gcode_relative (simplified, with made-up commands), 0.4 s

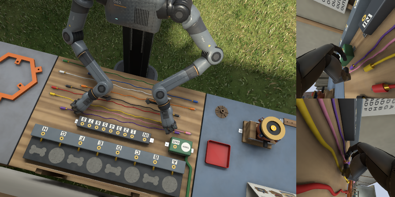R 519 -225 7, -6 -76 -65, 98 -17 11, 0, tips 17 35 106, 25 59 108, 6 44 71, -13 40 62. L 519 337 55, 3 57 -82, -97 -19 -16, 11, tips 18 -27 107, 26 -66 109, 6 -44 75, -13 -41 67. Base. Camera 877 175 1236, -38 0 -92, -22 97 9

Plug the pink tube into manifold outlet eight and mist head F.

T1 G91 G1 X-0.7 Y-3.8 Z6.4 A0.0 B0.0 C0.0 S0.0
T1 M100 (thumb) 0.7 1.6 0.0
T1 M100 (index) -0.2 -1.1 -0.2
T1 M100 (middle) 0.0 0.1 -2.8
T1 M100 (ring) -0.1 0.1 -2.8
T2 G91 G1 X0.0 Y0.0 Z0.0 A0.0 B0.0 C0.0 S10.6
